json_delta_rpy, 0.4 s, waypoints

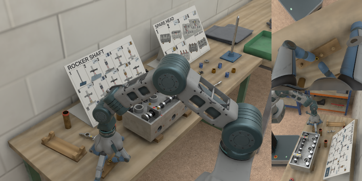R 508 -93 5, 0 0 -100, 99 14 0, 18, tips 0 -19 127, 124 0 138, 0 19 127, -124 0 138. Base. Camera 34 570 908, 39 -72 -57, -89 -46 -1

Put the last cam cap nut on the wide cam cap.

{"arm": {"position": {"x": 0.3, "y": 0.1, "z": -7.2}, "rotation": {"roll": -0.1, "pitch": -0.1, "yaw": 0.0}, "thumb": {"thumb_x": 0.0, "thumb_y": 0.9, "thumb_z": -0.1}, "index": {"index_x": -0.5, "index_y": 0.0, "index_z": 0.5}, "middle": {"middle_x": 0.0, "middle_y": -0.7, "middle_z": 0.1}, "ring": {"ring_x": 0.8, "ring_y": 0.0, "ring_z": 0.8}}}
